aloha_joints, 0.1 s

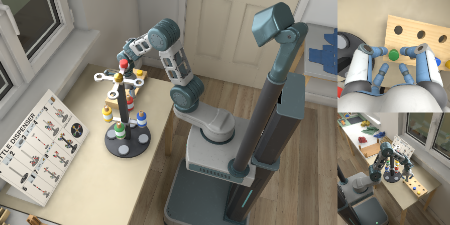R joints 13 6 20 123 -4 31 108, 561 -126 100, 12 3 -99, -56 -83 -9, 50, tips 0 -35 158, 35 0 157, 0 35 158, -34 0 157. Torso joints 583. Base. Camera 65 819 1281, 16 -60 -78, -96 -29 2
[0.220, 0.099, 0.350, 2.154, -0.071, 0.534, 1.889, 0.31, 0.000, -0.035, 0.158, 0.035, 0.000, 0.157, 0.000, 0.035, 0.158, -0.034, 0.000, 0.157, 0.583, 0.000, 0.000, 0.000]

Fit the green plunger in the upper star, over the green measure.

[0.217, 0.099, 0.382, 2.158, -0.068, 0.493, 1.887, 0.30, 0.000, -0.031, 0.158, 0.032, 0.000, 0.157, 0.000, 0.032, 0.158, -0.031, 0.000, 0.157, 0.583, 0.000, 0.000, 0.000]
